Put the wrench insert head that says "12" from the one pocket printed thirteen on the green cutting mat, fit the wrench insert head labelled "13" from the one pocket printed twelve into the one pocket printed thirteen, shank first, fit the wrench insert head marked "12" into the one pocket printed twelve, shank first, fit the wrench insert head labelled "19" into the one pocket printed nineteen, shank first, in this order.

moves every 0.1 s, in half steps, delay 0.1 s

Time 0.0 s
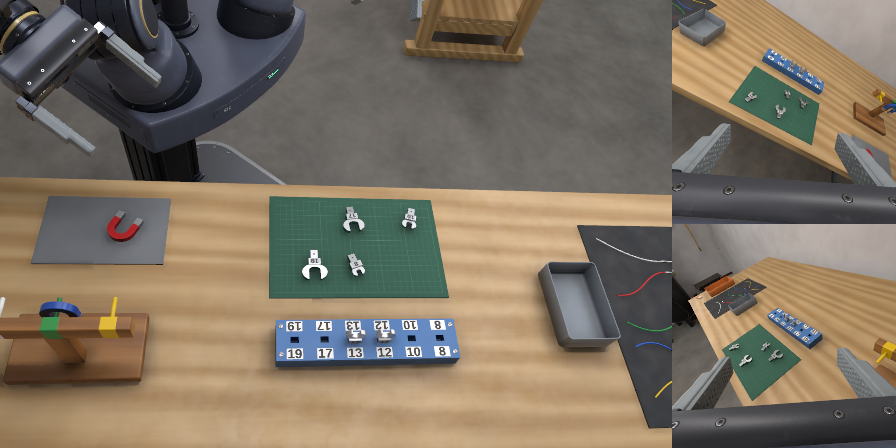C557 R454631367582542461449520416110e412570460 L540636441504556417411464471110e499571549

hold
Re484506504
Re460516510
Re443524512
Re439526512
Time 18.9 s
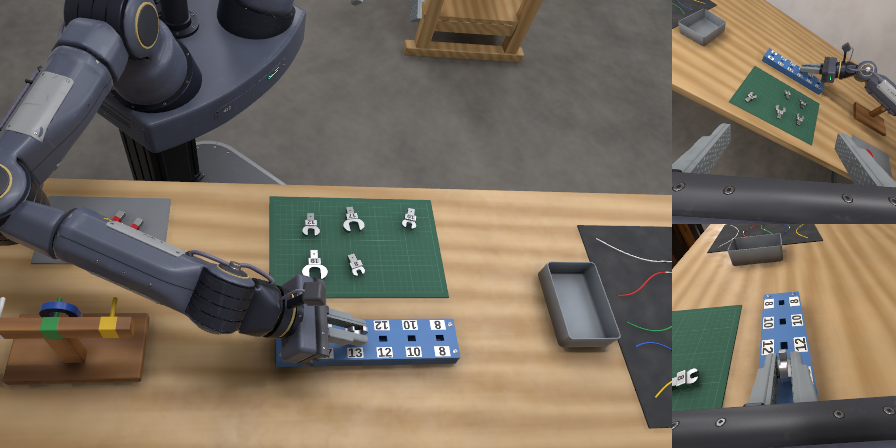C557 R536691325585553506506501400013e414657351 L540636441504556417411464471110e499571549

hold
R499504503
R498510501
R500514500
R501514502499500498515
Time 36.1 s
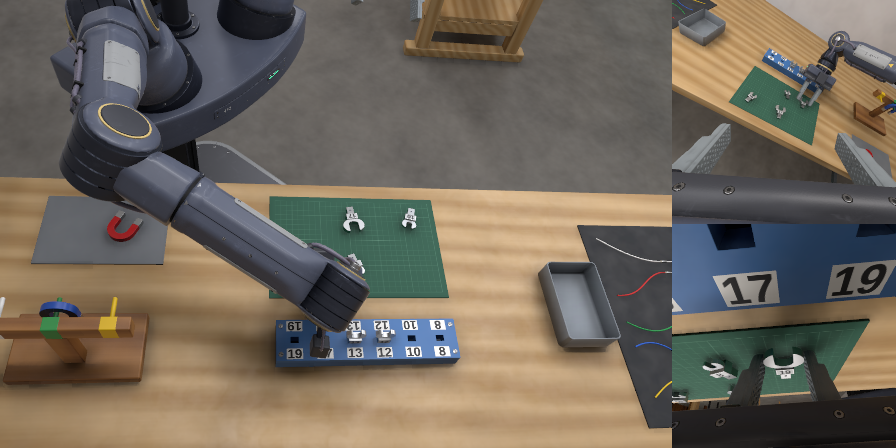C557 R519701356496581559400500493041e453629353 L540636441504556417411464471110e498571549

hold
R499486503
R500470500497500499500
R497452495490500498500
R496440488481500499500
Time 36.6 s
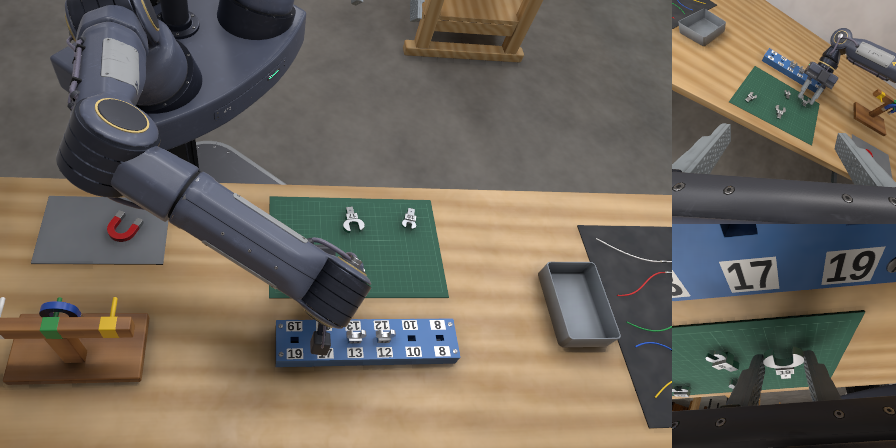C557 R519696356496583556400500493041e452625354 L540636441504556417411464471110e498571549

R495448482471500497500
R493464479465500498500
R492476477462500497500
R494482476462500497500
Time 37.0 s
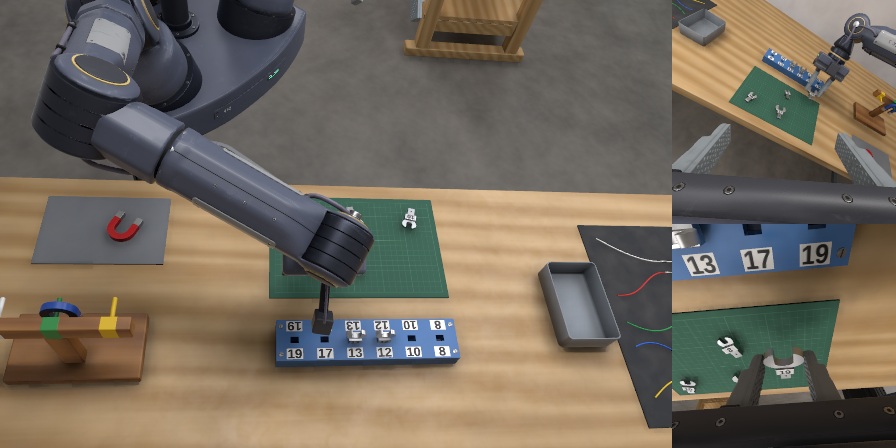C557 R517687351498594535400500493041e448612357 L540636441504556417411464471110e498571549

R494488476462500497500
R493490474462500497500
R493490474461500496500
R494490476460500497500e488464520
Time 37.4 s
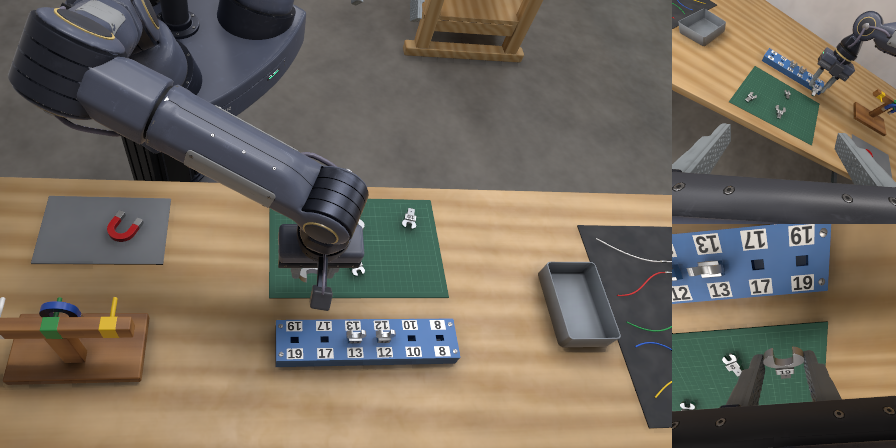C557 R516686346500600508400500493041e445603362 L540636441504556417411464471110e499571549

R494490476461500498500
R494490476462500497500
R493490474462500497500
R491490475462500497500
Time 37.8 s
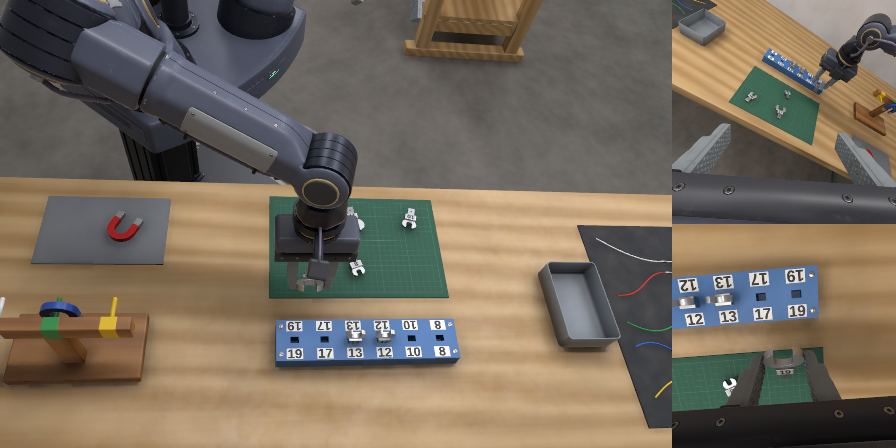C557 R515684340501598480400500493041e444596367 L540636441504556417411464471110e499571549

R492490477462500497500
R492490477462500497500
R494492476460500497500
R494490476460500497500
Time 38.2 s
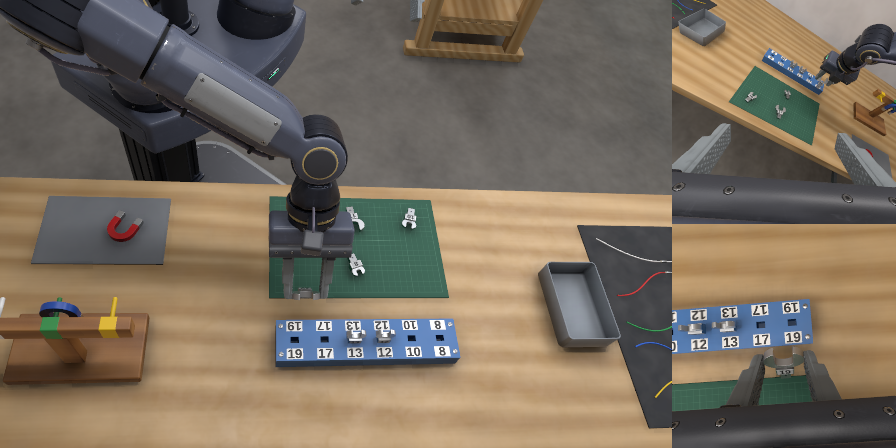C557 R514683335503589454400500493041e445591371 L540636441504556417411464471110e499571549

R494490476461500496500
R494490476462502497500
R493492474462502497500
R493494474461500498500
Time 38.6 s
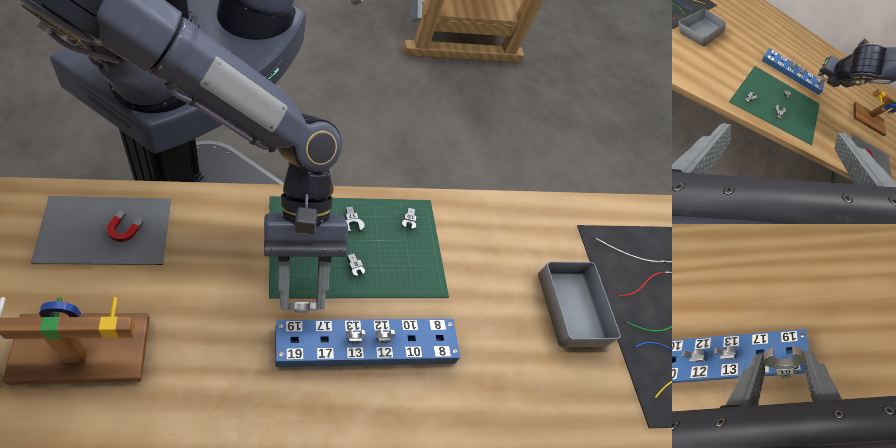C557 R513681329505572431400500494041e449590373 L540636441504556417411464471110e499571549

R491500475461500498500
R493504479462500497500
R496512484471500497500
R498520492483500498500
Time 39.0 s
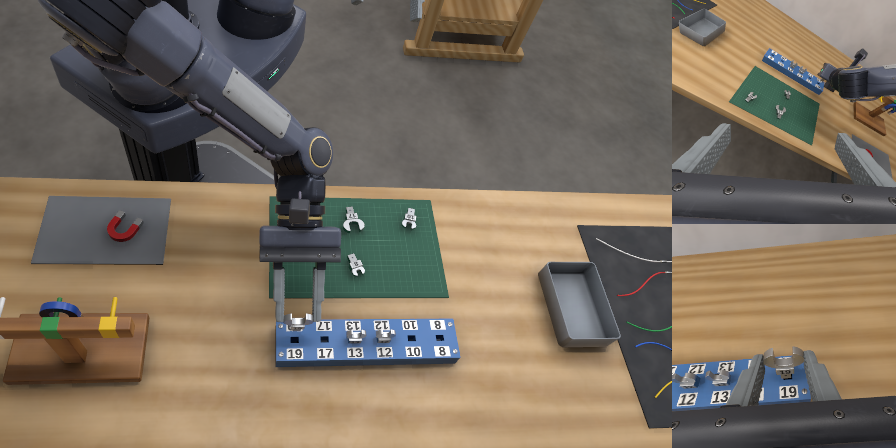C557 R512682324506553415400500494041e455594372 L540636441504556417411464471110e499571549

R496524497
R497520499
hold
R498502501
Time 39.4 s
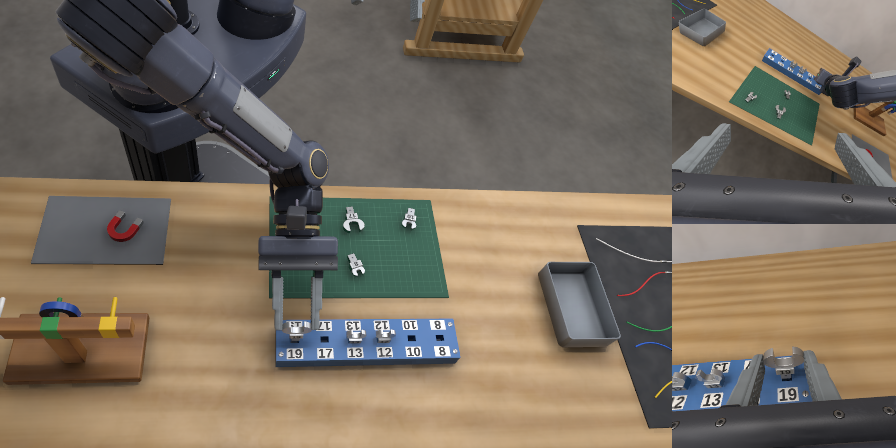C557 R512687324506550414400500494041e458597370 L540636441504556417411464471110e499571549

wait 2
R498502501
R498504501
R498506501498500501500
R499504503
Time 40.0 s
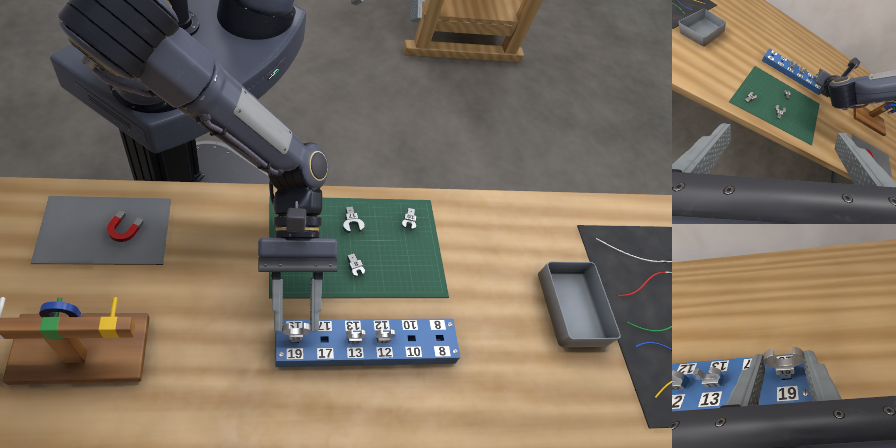C557 R512687324506550414400500494041e458598369 L540636441504556417411464471110e499571549

R499504503
R498504501
R498502501
hold
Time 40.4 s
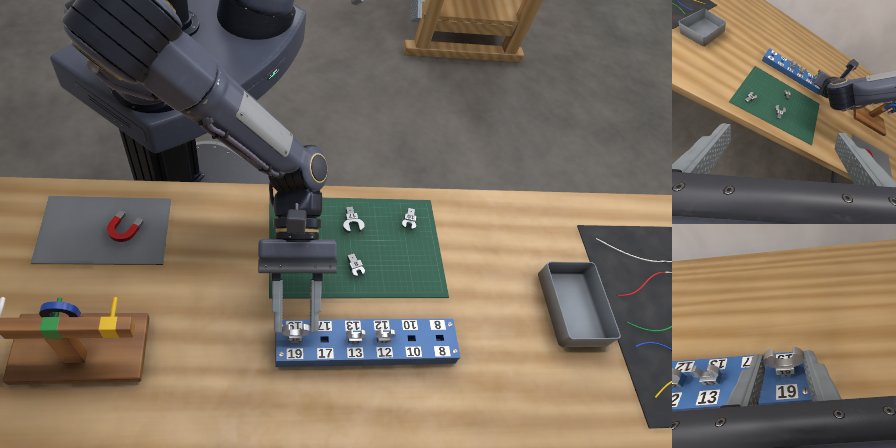C557 R511689324505550414400500494041e459599369 L540636441504556417411464471110e499571549

hold
R499504503
R498512501
R498514501
R498512501500498500515
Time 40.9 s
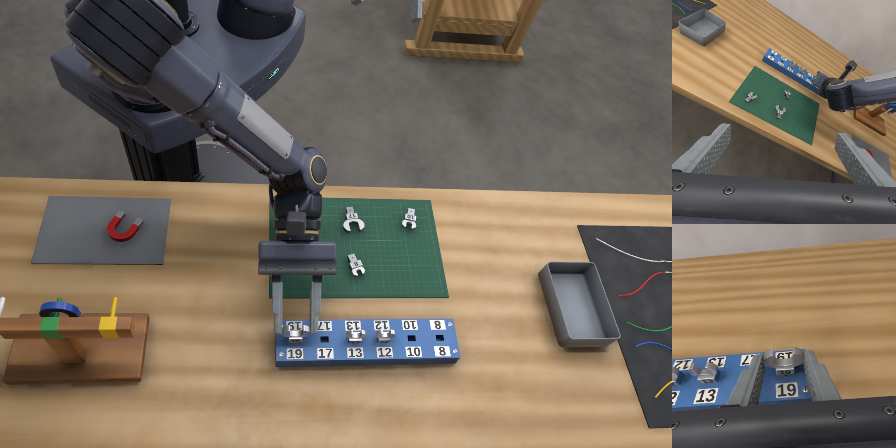C557 R511690324505550414400500494041e460600368 L540636441504556417411464471110e499571549

R498508501
hold
hold
hold
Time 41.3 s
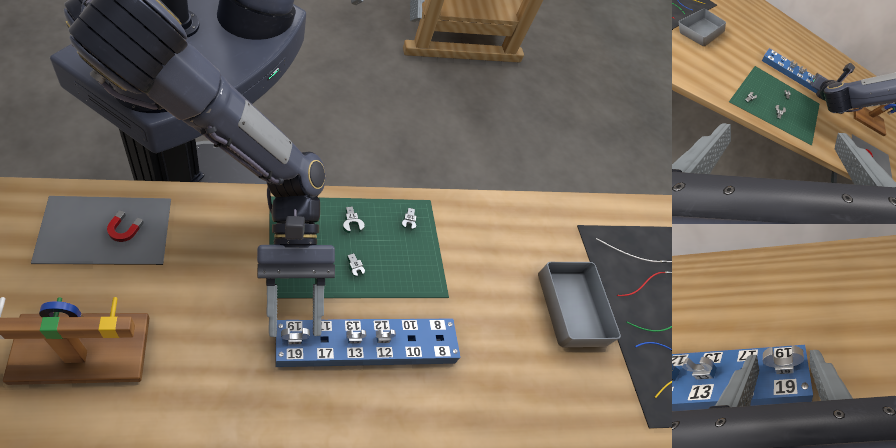C557 R511692324506550414400500493056e460601368 L540636441504556417411464471110e499571549

hold
R499490514
R497480529
R497458545
R494436553
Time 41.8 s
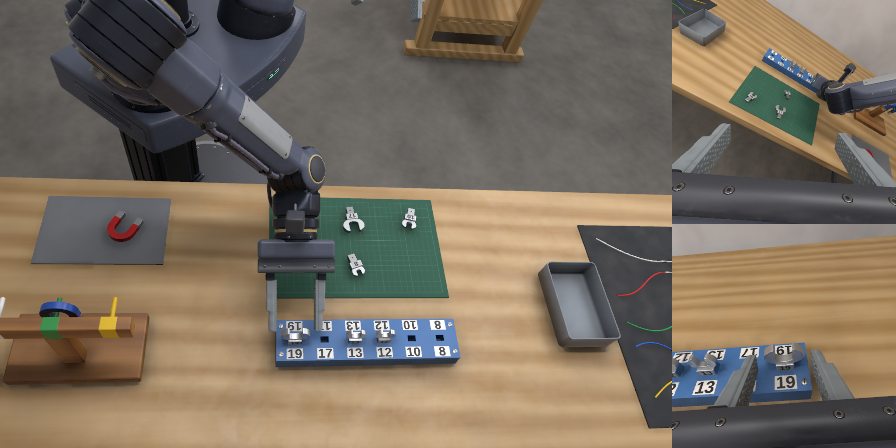C557 R511689327506550414400500493056e459597370 L540636441504556417411464471110e499571549

R495420555
R495418550
R496436536
R496458522
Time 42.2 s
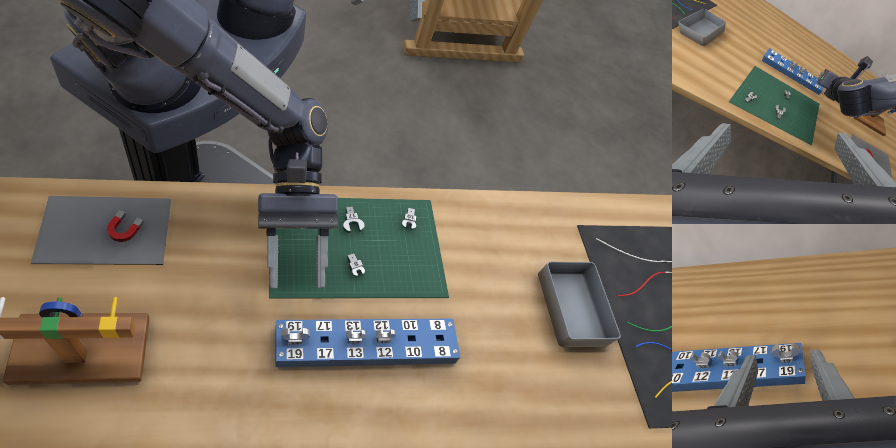C557 R511674338506550414400500492056e454587378 L540636441504556417411464471110e499571549

R498480510
hold
hold
hold
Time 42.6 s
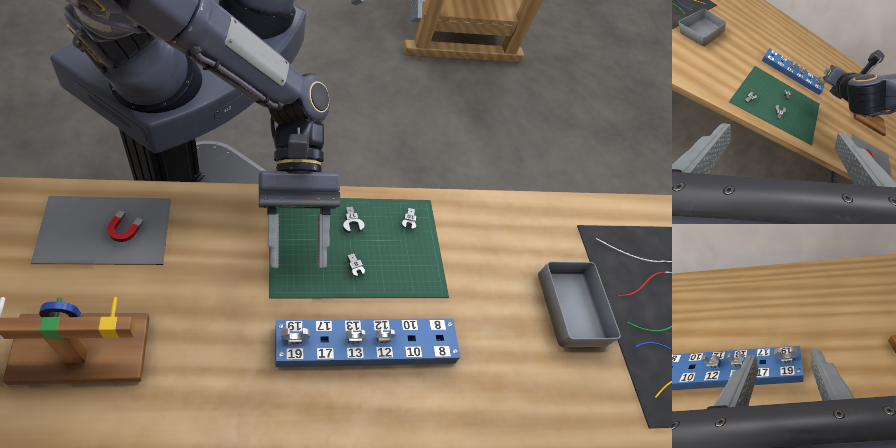C557 R511670340506550414400500493056e453585379 L541636441504556417411464471110e499571549

hold
hold
hold
hold
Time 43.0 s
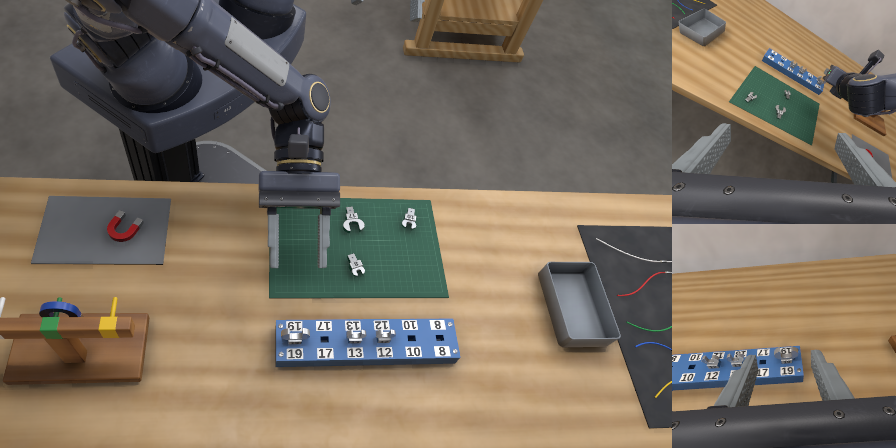C557 R510670340506550414400500493056e453585379 L540636441504556417411464471110e499571549

hold
hold
hold
hold
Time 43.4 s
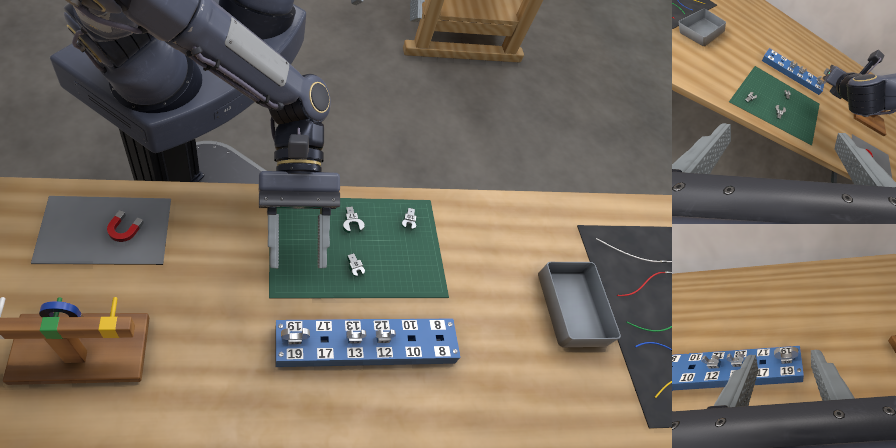C557 R510670340506550414400500493056e453585379 L540636441504556417411464471110e499571549

done
